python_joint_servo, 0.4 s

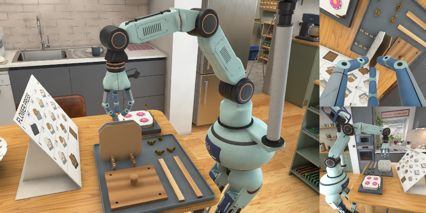R joints -15 25 69 -2 79 -74, 537 140 1146, -1 0 -100, 1 100 0, 24, tips 0 -20 147, 17 10 147, -17 10 147. Torso joints 287. Base. Camera 654 996 1545, -28 -87 -40, -96 29 2
arm.servo_j([-0.263, 0.444, 1.210, -0.034, 1.377, -1.290])
arm.gripper.move(0.024)
arm.move_thumb(0.000, -0.020, 0.147)
arm.move_index(0.017, 0.010, 0.147)
arm.move_middle(-0.017, 0.010, 0.147)
torso.move(0.287)
base.move(0.000, 0.000, 0.000)

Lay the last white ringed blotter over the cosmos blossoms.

arm.servo_j([-0.263, 0.443, 1.232, -0.035, 1.357, -1.289])
